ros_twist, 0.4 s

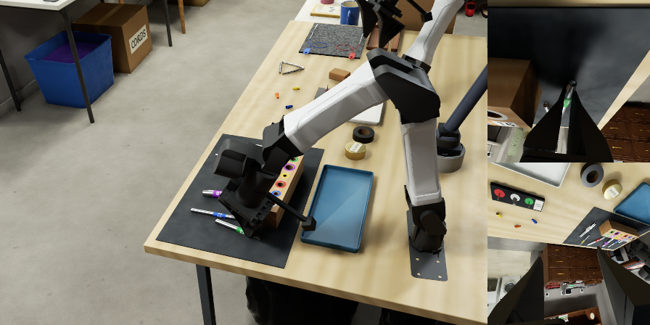R 193 -176 243, 49 29 -82, -50 87 1, 75. L 427 346 14, 40 -13 -91, 32 95 0, 11. Camera 260 1107 790, 18 -78 -60, -98 -20 -4

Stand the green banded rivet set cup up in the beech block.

right_twist: {linear: {x: 0.000, y: 0.000, z: 0.000}, angular: {x: 0.00, y: 0.00, z: 0.00}}
right_gripper: {position: 0.075}
left_twist: {linear: {x: -0.005, y: -0.009, z: 0.074}, angular: {x: 0.29, y: 0.00, z: -0.27}}
left_gripper: {position: 0.001}
